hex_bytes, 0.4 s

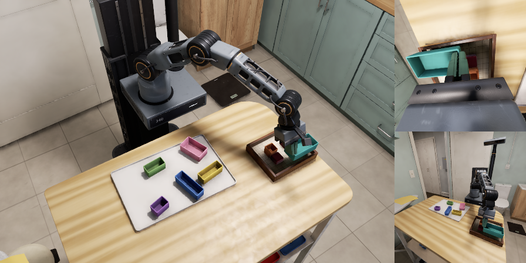R 334 969 727, 20 94 -29, -86 2 -52, 2. Base. Camera 1930, 0 77 64, 100 0 0

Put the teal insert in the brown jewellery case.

7E87F882D8227F780DFFF800800800
